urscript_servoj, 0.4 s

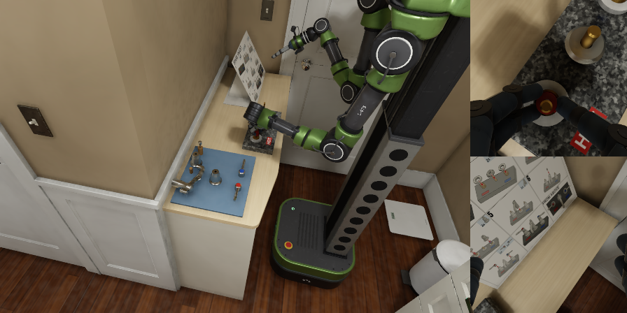R joints 51 -14 138 44 -88 82, 390 -467 287, 46 -45 -77, -71 -71 0, 126, tips 0 -75 146, 12 74 147, -12 74 147. L joints -20 1 92 47 -100 44, 441 -39 83, 24 -41 -88, -88 -48 -2, 11, tips 0 14 144, 12 -14 146, -12 -14 146. Torso joints 783. Base. Camera 333 1028 988, 13 -69 -71, -97 -24 5
servoj([0.8908, -0.2526, 2.4043, 0.7658, -1.5401, 1.4285]) # right
rq_move(0) # right
set_thumb([0.000, -0.075, 0.146]) # right
set_index([0.012, 0.074, 0.147]) # right
set_middle([-0.012, 0.074, 0.147]) # right
servoj([-0.3499, 0.0248, 1.5993, 0.8127, -1.7480, 0.7645]) # left
rq_move(232) # left
set_thumb([0.000, 0.014, 0.144]) # left
set_index([0.012, -0.014, 0.146]) # left
set_middle([-0.012, -0.014, 0.146]) # left
set_torso([0.783])
set_base([0.000, 0.000, 0.0000])

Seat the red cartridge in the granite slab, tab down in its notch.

servoj([-0.3594, 0.0252, 1.5902, 0.7958, -1.7365, 0.7656]) # left
set_thumb([0.000, 0.015, 0.144]) # left
set_index([0.012, -0.015, 0.146]) # left
set_middle([-0.012, -0.015, 0.146]) # left
set_base([0.000, 0.000, -0.0001])
